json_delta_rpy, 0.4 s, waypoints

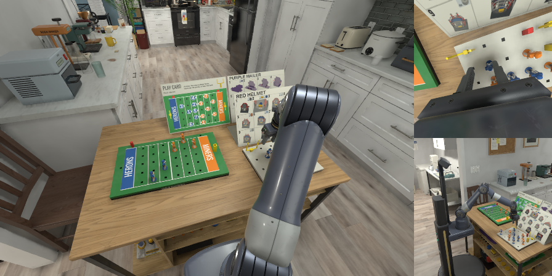R 533 -317 128, 18 1 -98, 5 -100 0, 44. Base. Head -14 44. Camera 21 132 726, 70 -18 -69, -25 -97 0

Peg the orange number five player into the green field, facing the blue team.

{"arm": {"position": {"x": -45.4, "y": -142.3, "z": -0.4}, "rotation": {"roll": -0.6, "pitch": 0.2, "yaw": 0.8}}}
